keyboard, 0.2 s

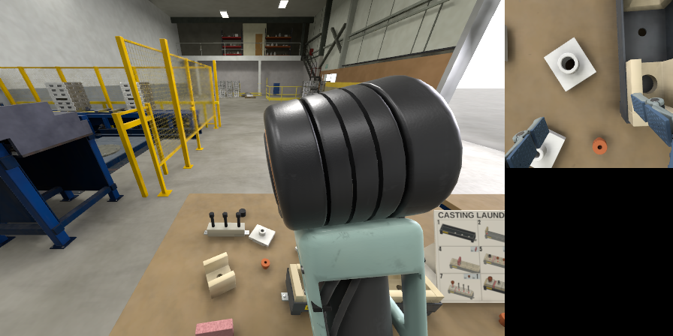R 158 500 422, 17 99 3, 20 0 -98, 120. Base. Camera 652, 0 46 89, 100 0 0

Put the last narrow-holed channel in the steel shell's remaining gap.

> a48 f2 w3 k1 q3 j2
